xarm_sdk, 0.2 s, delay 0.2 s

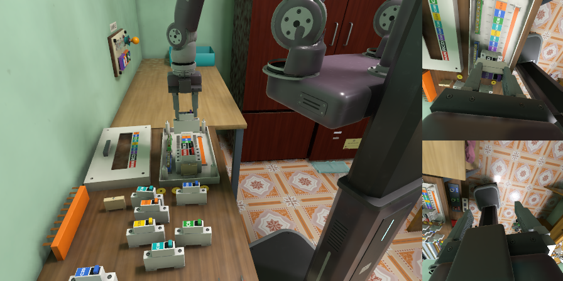R 388 -144 371, 0 0 -100, 0 -100 0, 94. L 279 372 180, -2 -1 -100, -33 -94 1, 44. Base. Camera -372 630 502, 75 -40 -52, -46 -89 2
right.set_servo_cartesian([387.6, -144.0, 370.5, 179.9, 0.0, 0.0])
right.set_gripper_position(850)
left.set_servo_cartesian([279.1, 372.1, 180.4, 179.2, 0.8, -19.4])
left.set_gripper_position(399)
base.move(0.0, 0.0, 0.0)

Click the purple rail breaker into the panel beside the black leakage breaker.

right.set_servo_cartesian([387.9, -144.1, 370.3, 180.0, 0.0, 0.0])
left.set_servo_cartesian([301.5, 364.1, 112.2, 179.4, 0.4, -20.0])
left.set_gripper_position(311)
base.move(0.1, 0.0, 0.0)
